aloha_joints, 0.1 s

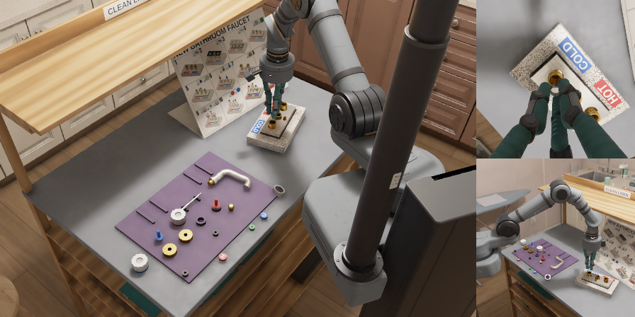R joints -14 12 53 90 -11 44 33, 631 49 112, 0 0 -100, 68 74 0, 14. Torso joints 886. Base. Camera -472 540 1072, 68 -23 -70, -32 -95 0
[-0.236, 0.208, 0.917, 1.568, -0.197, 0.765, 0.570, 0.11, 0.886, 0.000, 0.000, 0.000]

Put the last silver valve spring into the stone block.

[-0.238, 0.209, 0.924, 1.568, -0.195, 0.756, 0.573, 0.00, 0.886, 0.000, 0.000, 0.000]
